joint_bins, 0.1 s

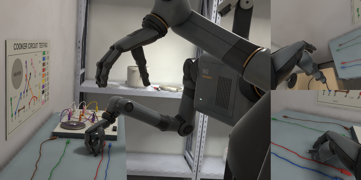R joints -8 14 -3 122 23 -75 40, 504 -234 16, 4 51 -86, 93 -32 -15, 6, tips 17 31 124, 25 63 125, 6 44 75, -13 40 66. L joints 64 71 -31 124 71 -97 60, 547 184 372, 0 0 -100, -100 0 0, 96, tips 17 13 122, 29 -106 123, 6 -107 125, -18 -107 121. Torso joints 689. Base. Camera 769 811 468, -37 -91 -17, -93 36 8

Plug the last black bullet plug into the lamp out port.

128 128 128 127 128 129 128 16 128 128 128 128 128 128 128 128 128 128 128 128 128 128 128 128 128 128 128 255 128 128 128 128 128 128 128 128 128 128 128 128 128 128 128 128
